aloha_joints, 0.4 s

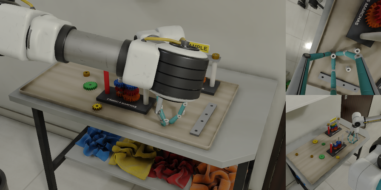R joints 69 78 -85 121 74 -75 46, 459 -403 18, 0 0 -100, 100 -1 0, 18, tips 0 -15 199, 14 8 199, -13 7 199. Torso joints 290. Base. Camera -379 -822 739, 71 43 -55, 52 -85 0
[1.198, 1.362, -1.485, 2.118, 1.290, -1.314, 0.802, 0.10, 0.000, -0.015, 0.199, 0.014, 0.008, 0.199, -0.013, 0.007, 0.199, 0.290, 0.000, 0.000, 0.000]

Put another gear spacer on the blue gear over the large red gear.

[1.198, 1.362, -1.484, 2.117, 1.292, -1.315, 0.801, 0.00, 0.000, -0.012, 0.198, 0.009, 0.005, 0.197, -0.007, 0.004, 0.198, 0.290, 0.000, 0.000, 0.000]
